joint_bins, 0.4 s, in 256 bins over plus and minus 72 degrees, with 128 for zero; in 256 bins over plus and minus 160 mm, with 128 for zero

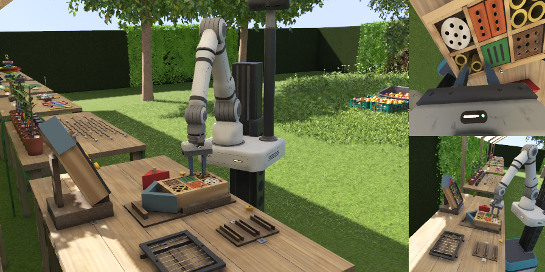R joints -12 22 129 0 29 -36, 447 85 92, 0 0 -100, 76 -66 0, 38. Torso joints 496. Base. Camera 1599 877 594, -81 -53 -25, -54 84 -2

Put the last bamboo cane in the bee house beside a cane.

138 121 127 128 136 119 104 128 128 128 128
